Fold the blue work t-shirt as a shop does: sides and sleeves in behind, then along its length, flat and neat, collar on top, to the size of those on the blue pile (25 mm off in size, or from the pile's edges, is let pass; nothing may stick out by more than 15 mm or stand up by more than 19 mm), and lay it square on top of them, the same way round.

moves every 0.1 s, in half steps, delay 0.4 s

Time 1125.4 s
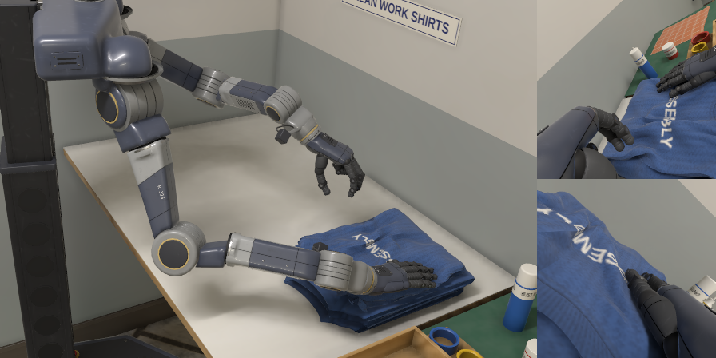C529 R581720524533592520579462548030t556604575i527644597m504654602r482645598l461623585e469683509 L554683576521597492408522533041t515480624i523424625m506423625r490460566l479461559e473653651

L522510506497512497500l500500501
Ri500494506 L522512506500512497500
L522512506500514497500r500499500
Rm500496504r500498501 L522512506499514499500
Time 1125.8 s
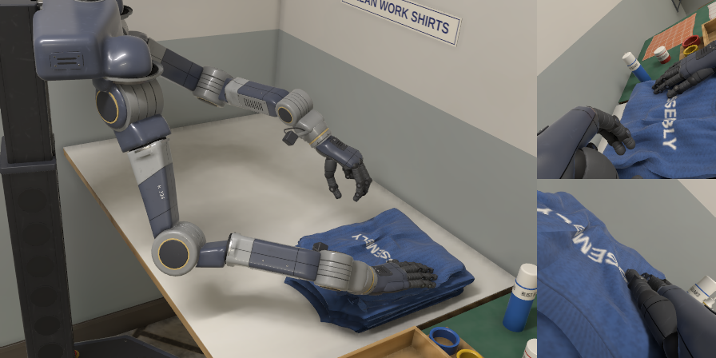C529 R582720524533592520579462548030t556604575i527644597m504653601r482645598l461623585e469683509 L559686577521597490412523542029t516473624i524429625m506428625r490460566l478461559e473653651

Ri500495505 L522510506499514499500
L521510505499512499500
L521510505499512499500
L518510505499512499500
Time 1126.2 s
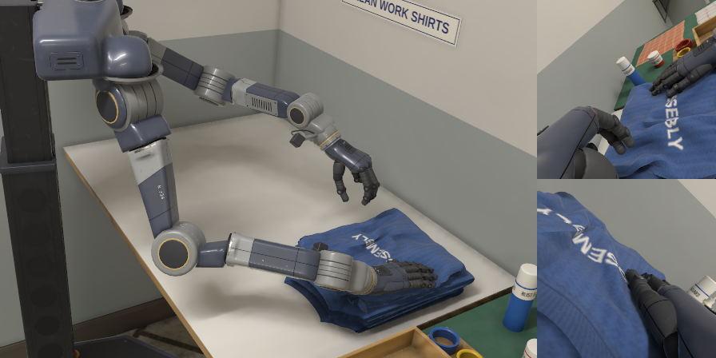C529 R581720524533592520579462548030t556604575i527643597m504653602r482645598l461623585e469683509 L565689578521597487417525551037t515479624i523427625m506427626r490460566l478461560e474652650

Rm499497504 L517508506500510497500
L517508506500510497500
Rr501499501 L515508505499510499500
Rm500497504 L513506505499508499500
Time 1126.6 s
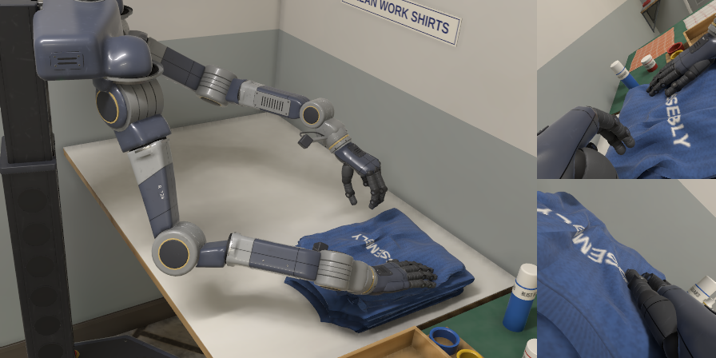C529 R582720524533592520579462548029t556604575i527643597m504653602r482644597l461623585e469683509 L570691579520597484423526558037t515479624i523427625m506427626r490459566l478461560e475650646

L511504503499506499500
Rr500499502 L507504502500504500500
L501502501
hold
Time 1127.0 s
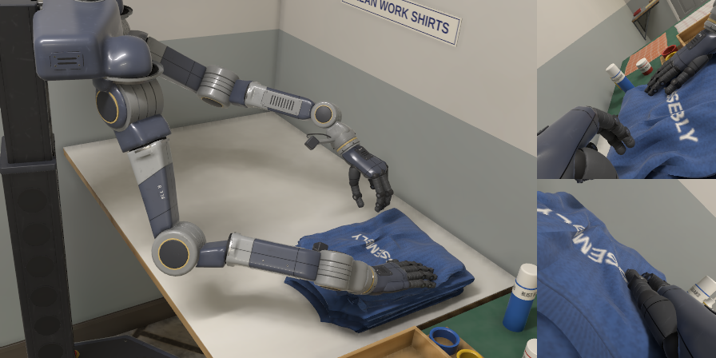C529 R581720524533592520579462548030t556604575i527643597m504653602r482645597l461623585e469683509 L574693580520596482428527564037t515479624i523427625m506427626r490459566l478461560e477649641

hold
hold
hold
L496500498t500498500i500502500m500502499
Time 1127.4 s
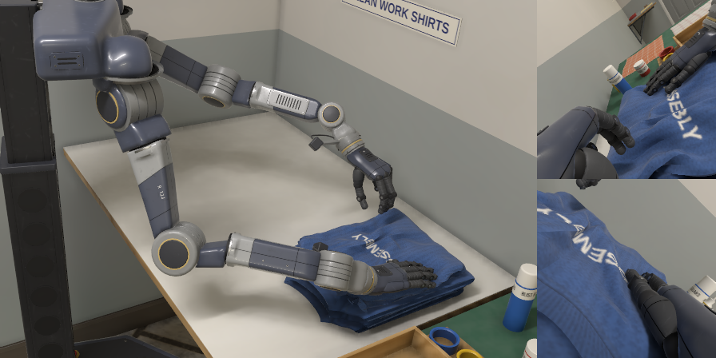C529 R581720524533592520579462548030t556604575i527643597m504654602r483645597l461623585e469683509 L576694580519596481430527566037t515479624i523427625m506427626r490459566l478461560e478647637

Rm500496503 L496500496501500501500t500495499i500501500m500504499r500500499l501500499
L496502493504500504500t500499500i500502500m500502500r499500500l501500500
L496502493504498504500t500495499m500503499r500500499l500500499
L496506493506498503500t500501500m500499500r500500501l500499500
L496506493506498503500l500499500
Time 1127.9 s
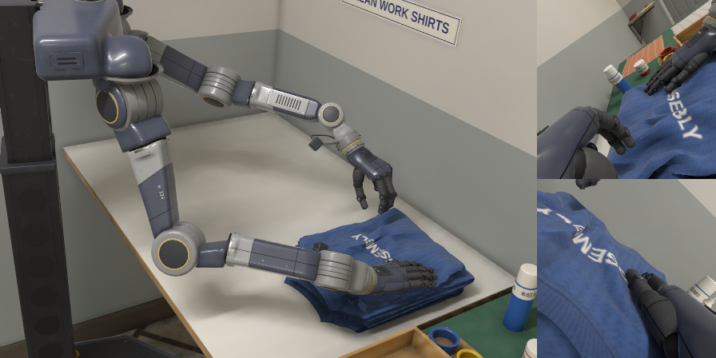C529 R581720524533592520579462548030t556604575i527643597m504654602r483645597l461623585e469683509 L576694580519596481430527566035t515478624i523428625m506428625r490459566l478461560e478647638

L495508491505498506500l500500501
Rr500499502 L495508494505498506500
L495510494505498506500l500501500
L496512496504498504500
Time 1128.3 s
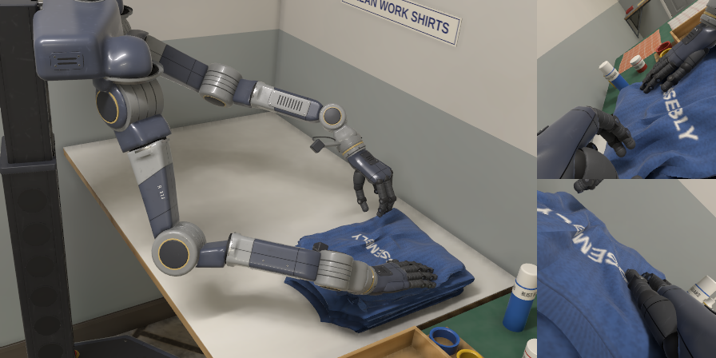C529 R582720524533592520579462548030t556604575i527643597m504653601r483645597l461623585e469683509 L576696578516597485429522566030t515475624i523429625m506430625r490460566l479461559e479645635

Rm500497504 L495512494
Rr499499501 L494514497
L494516500
Rr499499500 L496516498
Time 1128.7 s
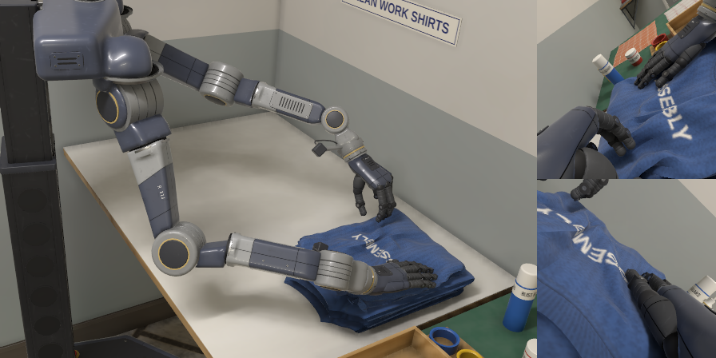C529 R582720524533592520579462548030t556604575i527643597m504653601r482645598l461623585e469683509 L575698577512599489427516566032t515477624i523429625m506429625r490460567l478461560e479643630

Rr500499500 L496514498
Ri500495506m500497504r500499500 L496510498
Rr500499499 L496506501
Rr500499499
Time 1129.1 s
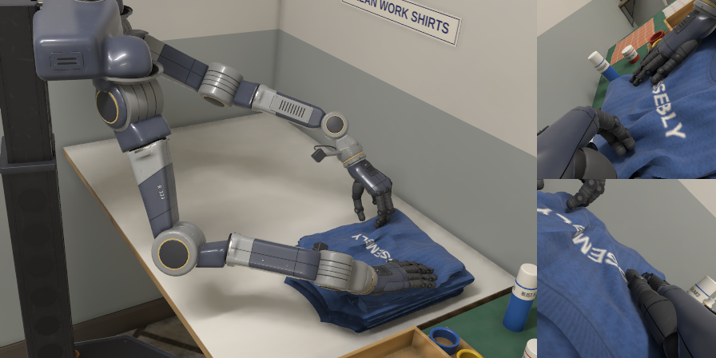C529 R581720524533592520579462548030t556604575i527643597m504653602r482644599l461623585e469683509 L575702576512599489427516566032t515477624i523429625m506429625r490460567l478461560e479643627

Rr500499498
Rr500500496
Ri500495505m500497503r499503493
hold
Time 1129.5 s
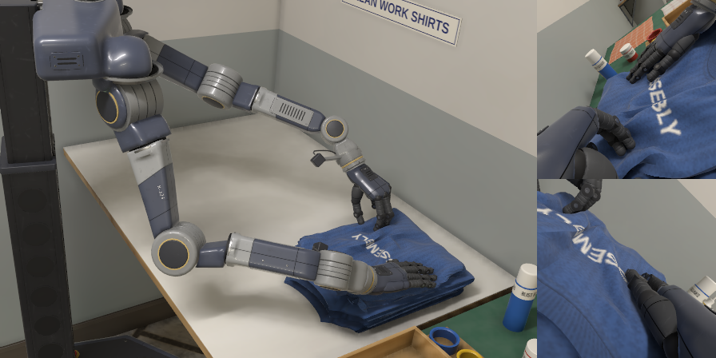C529 R581720524533592519579462548030t556604575i527643597m504653603r482643600l461623585e469683509 L574704576512599489427516566032t515477624i523429625m506429625r490460567l478461560e479643625

Ri500495505m500497503r499505494 L496498501
Rr500502499 L494496503
L494498503
Rr501500502
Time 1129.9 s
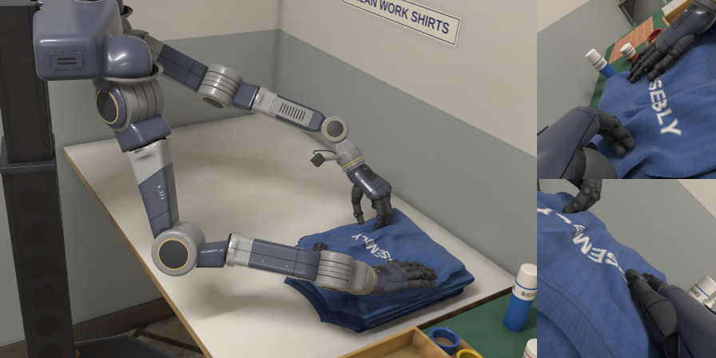C529 R581720524533592520579462548030t556604575i527643597m504653602r482646594l461623585e469683509 L574704576512599489427516566032t515477624i523429625m506429625r490460567l478461560e479643625

Rr501498504
Rr501497505
Rr500496505 Lt500496500i500504500m500504500
hold
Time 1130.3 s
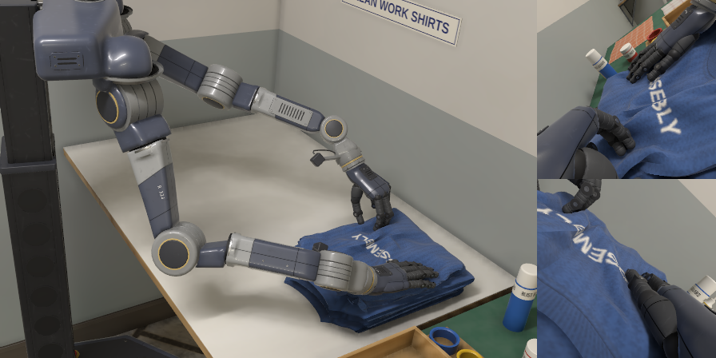C529 R581720524533592520579462548030t556604575i527644597m504654602r482649591l461623585e469683509 L574704576512599489426516566032t515477624i523429625m506429625r490460567l478461560e479643626

Rr500498502 Li500504500m500505500
Rr500499502 Lt500497500i500504500m500505500
Lt500497500i500504500
Rm499496504r500498502 Li500504500m500505500
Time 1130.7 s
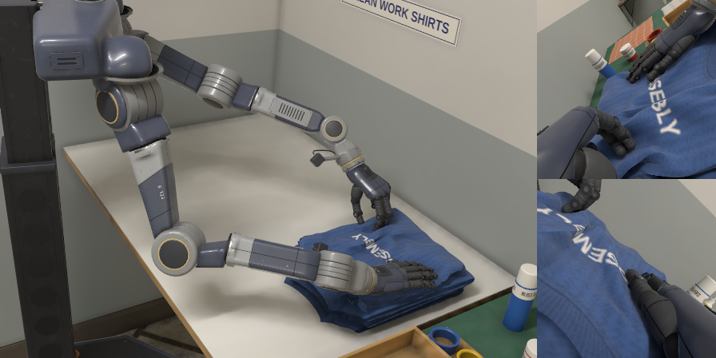C529 R581720524533592520579462548030t556604575i527644597m504654602r482646596l461623585e469683509 L574704576512599489427516566029t515475624i523431625m506431625r490460567l478461560e479643626

Lt500497500i500504500m500505500
Lt500497500i500504500m500505500
Lt500497500i500504500m500505500
Lt500497500i500504500m500505500
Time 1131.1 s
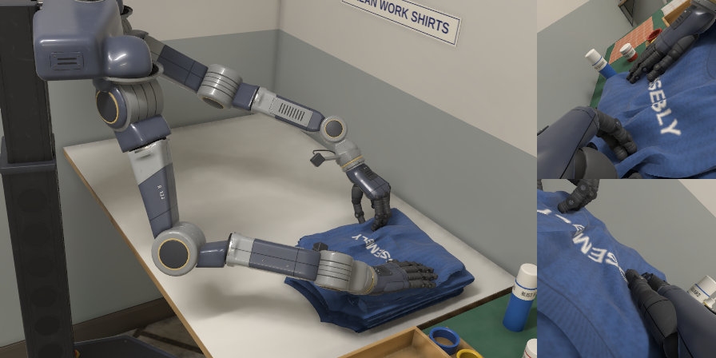C529 R581720524533592520579462548030t556604575i527644597m504654602r482646597l461623585e469683509 L574704576512599489427516566020t515471624i523436625m506436625r490460567l478461560e479643626

Lt500497500i500504500m500505500
Rm500497504r501498502 Lt500496500i500505500m500505500
Li500505500m500505500
Lt500496500i500505500m500506500
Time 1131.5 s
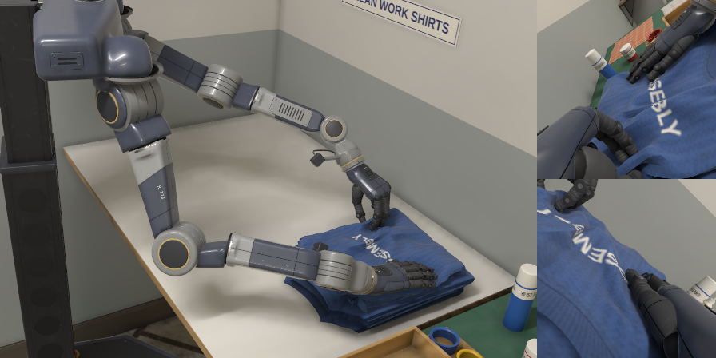C529 R581720524533592520579462548030t556604575i527644597m504653602r482645597l461623585e469683509 L574704576512599489427516566012t515468624i523441625m506442625r490460567l478461560e479643626

Ri500494506r500499502 Lt500496500i500505500m500506499
Lt500495500i500506499m500506499
Lt500493500i500507499
Rm500496503 Lt500490497i499506498m499506497r500500499
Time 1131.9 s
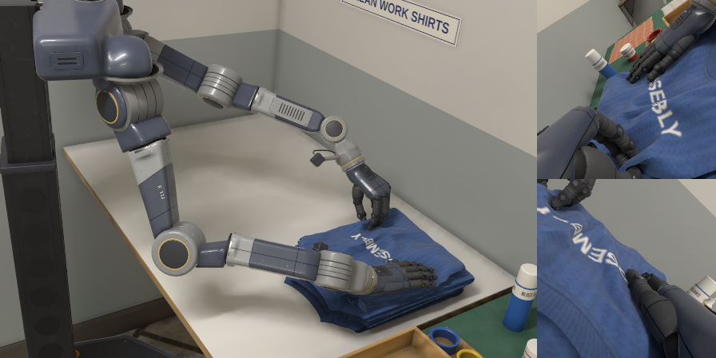C529 R581720524533592520579462548030t556604575i527644597m504653602r483645597l461623585e469683509 L574704576512599489427516566004t515465624i524446626m507447626r490460567l478461560e479643626

Lt502474490i496513495m497514492r500500497l501499498
Lt504460480i493519491m496521487
Rm500497503 Lt505456477i492520490m496522486r500500497l501499497
Lr500500497
